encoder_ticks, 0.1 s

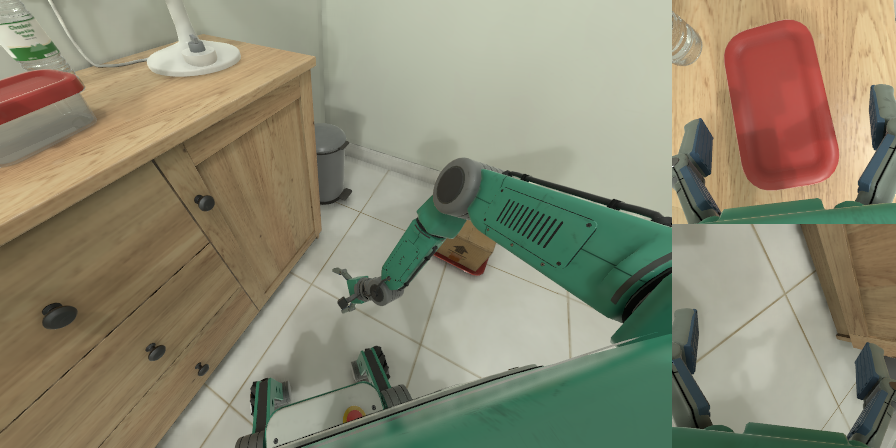R joints 71 9 23 83 148 -36 -87, 441 -117 231, 45 47 -76, 86 0 51, 116. L joints 109 65 102 105 101 77 7, 537 335 901, 49 -37 -79, -60 -80 0, 116. Torso joints 8. Base. Camera 116 -18 1006, 61 -16 -78, -26 -97 0
2857,2148,2305,2989,3736,1644,1055,116,3283,2783,3207,3242,3198,2927,2128,116,8,0,0,2048

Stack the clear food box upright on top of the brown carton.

2857,2149,2305,2988,3734,1644,1056,116,3264,2817,3193,3266,3182,2900,2129,116,8,0,0,2048
